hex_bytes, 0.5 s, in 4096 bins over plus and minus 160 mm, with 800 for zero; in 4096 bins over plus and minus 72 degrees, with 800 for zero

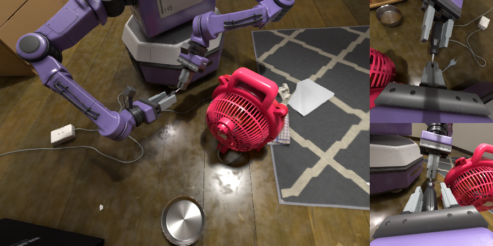R -112 500 400, 69 26 67, 71 -36 -60, 46. L -61 504 456, -46 75 -48, -73 0 69, 4. Camera 720, -9 86 50, 99 10 0

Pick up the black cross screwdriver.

8037F781C7BE8F877583B800800800800800800FFC
